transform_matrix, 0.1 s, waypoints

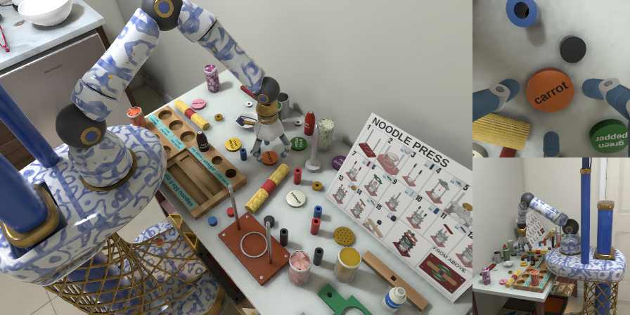R 499 -184 42, 1 -1 -100, 100 1 1, 70, tips 0 -43 146, 37 22 147, -37 22 147. Base. Camera 31 -720 878, 34 54 -77, 77 -63 -10
matrix: -0.009 1.000 0.005 0.499 1.000 0.009 -0.013 -0.184 -0.013 0.005 -1.000 0.042; gripper: 0.070; thumb: 0.000 -0.043 0.146; index: 0.037 0.022 0.147; middle: -0.037 0.022 0.147
base: 0.000 0.000 0.000

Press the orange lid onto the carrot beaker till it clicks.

matrix: -0.010 1.000 0.009 0.498 1.000 0.010 -0.015 -0.185 -0.015 0.008 -1.000 0.021; thumb: 0.000 -0.043 0.147; index: 0.038 0.022 0.147
